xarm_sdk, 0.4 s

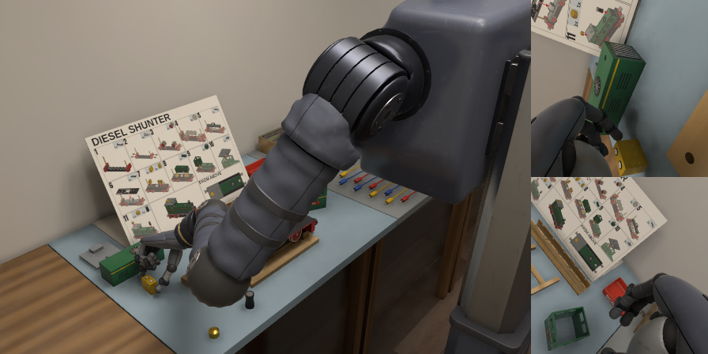R 439 -299 262, 0 0 -100, 94 34 0, 32, tips 15 23 124, 24 70 125, 6 70 125, -10 40 66, -21 39 60. L 524 261 27, 3 59 -81, -100 4 0, 30, tips 15 -16 124, 15 -77 126, 6 -43 75, -10 -40 66, -21 -39 60. Base. Camera -257 766 774, 58 -66 -48, -75 -66 0
right.set_servo_cartesian([439.2, -299.3, 261.7, -179.8, -0.1, 109.9])
right.set_gripper_position(282)
right.move_thumb(14.9, 23.3, 124.0)
right.move_index(24.0, 70.1, 125.2)
right.move_middle(6.1, 70.1, 125.0)
right.move_ring(-9.7, 40.0, 66.2)
right.move_little(-21.0, 39.0, 59.8)
left.set_servo_cartesian([524.2, 261.3, 26.8, -179.7, 36.0, -92.0])
left.set_gripper_position(262)
left.move_thumb(14.9, -15.7, 124.5)
left.move_index(15.1, -77.3, 125.5)
left.move_middle(6.2, -43.4, 74.7)
left.move_ring(-9.8, -39.9, 66.4)
left.move_little(-21.3, -38.7, 59.5)
base.move(0.0, 0.0, 0.0)

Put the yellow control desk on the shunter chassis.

right.set_servo_cartesian([439.3, -299.2, 261.6, -179.8, -0.1, 109.9])
right.set_gripper_position(280)
right.move_thumb(15.1, 22.7, 124.0)
right.move_index(23.9, 69.5, 125.1)
right.move_middle(6.1, 70.2, 125.0)
right.move_ring(-9.8, 40.0, 65.9)
right.move_little(-21.5, 39.1, 59.1)
left.set_servo_cartesian([524.3, 261.6, 27.0, -179.7, 36.0, -92.0])
left.set_gripper_position(163)
left.move_thumb(15.0, -23.3, 124.5)
left.move_index(15.2, -68.6, 125.6)
left.move_middle(6.2, -43.7, 75.1)
left.move_ring(-10.6, -39.9, 65.9)
left.move_little(-20.6, -38.8, 58.9)
